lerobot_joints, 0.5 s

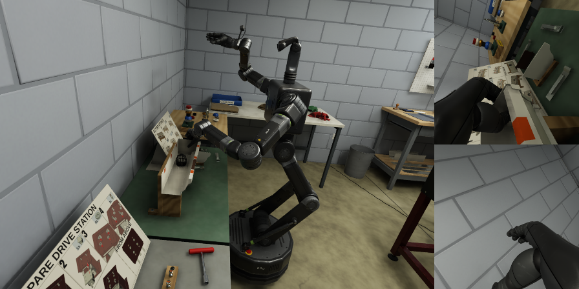R joints 106 60 -51 124 -146 93 -58, 453 -298 775, 94 30 -15, 34 -88 35, 96, tips 15 -12 123, 21 106 124, 4 106 125, -13 107 122, -28 104 102. L joints 45 37 -52 98 72 -50 -60, 513 80 199, 49 -10 -86, 3 99 -10, 0, tips 16 -47 122, 25 -58 127, 6 -59 127, -10 -43 56, -22 -42 51. Torso joints 351. Base. Camera 370 1331 772, -1 -92 -40, -100 -3 9
{"right_j1.pos": 105.9, "right_j2.pos": 60.0, "right_j3.pos": -51.0, "right_j4.pos": 124.2, "right_j5.pos": -146.2, "right_j6.pos": 93.3, "right_j7.pos": -57.7, "right_grip.pos": 100, "right_thumb_x.pos": 14.9, "right_thumb_y.pos": -12.0, "right_thumb_z.pos": 123.1, "right_index_x.pos": 21.1, "right_index_y.pos": 105.6, "right_index_z.pos": 124.2, "right_middle_x.pos": 3.9, "right_middle_y.pos": 106.3, "right_middle_z.pos": 125.3, "right_ring_x.pos": -12.5, "right_ring_y.pos": 106.7, "right_ring_z.pos": 121.6, "right_little_x.pos": -28.2, "right_little_y.pos": 104.4, "right_little_z.pos": 102.2, "left_j1.pos": 44.5, "left_j2.pos": 37.5, "left_j3.pos": -51.9, "left_j4.pos": 97.9, "left_j5.pos": 71.6, "left_j6.pos": -50.4, "left_j7.pos": -59.6, "left_grip.pos": 0, "left_thumb_x.pos": 15.8, "left_thumb_y.pos": -47.2, "left_thumb_z.pos": 122.0, "left_index_x.pos": 24.8, "left_index_y.pos": -58.0, "left_index_z.pos": 126.8, "left_middle_x.pos": 5.6, "left_middle_y.pos": -58.6, "left_middle_z.pos": 126.7, "left_ring_x.pos": -9.9, "left_ring_y.pos": -43.3, "left_ring_z.pos": 55.6, "left_little_x.pos": -21.8, "left_little_y.pos": -41.8, "left_little_z.pos": 50.5, "t1.pos": 351.4, "forward.pos": 0.0, "left.pos": 0.0, "turn_left.pos": 0.0}

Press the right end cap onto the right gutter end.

{"right_j1.pos": 106.2, "right_j2.pos": 59.4, "right_j3.pos": -51.2, "right_j4.pos": 124.2, "right_j5.pos": -146.5, "right_j6.pos": 93.9, "right_j7.pos": -57.7, "right_grip.pos": 100, "right_thumb_x.pos": 14.9, "right_thumb_y.pos": -12.0, "right_thumb_z.pos": 123.1, "right_index_x.pos": 21.1, "right_index_y.pos": 105.6, "right_index_z.pos": 124.2, "right_middle_x.pos": 3.9, "right_middle_y.pos": 106.3, "right_middle_z.pos": 125.3, "right_ring_x.pos": -12.6, "right_ring_y.pos": 106.7, "right_ring_z.pos": 121.6, "right_little_x.pos": -28.2, "right_little_y.pos": 104.3, "right_little_z.pos": 102.2, "left_j1.pos": 44.8, "left_j2.pos": 39.0, "left_j3.pos": -51.9, "left_j4.pos": 98.3, "left_j5.pos": 71.1, "left_j6.pos": -51.6, "left_j7.pos": -59.8, "left_grip.pos": 0, "left_thumb_x.pos": 17.8, "left_thumb_y.pos": -62.2, "left_thumb_z.pos": 114.5, "left_index_x.pos": 20.7, "left_index_y.pos": -42.1, "left_index_z.pos": 120.7, "left_middle_x.pos": 4.9, "left_middle_y.pos": -42.7, "left_middle_z.pos": 119.5, "left_ring_x.pos": -10.0, "left_ring_y.pos": -43.5, "left_ring_z.pos": 55.4, "left_little_x.pos": -21.4, "left_little_y.pos": -41.8, "left_little_z.pos": 50.5, "t1.pos": 351.4, "forward.pos": 0.0, "left.pos": 0.1, "turn_left.pos": 0.0}
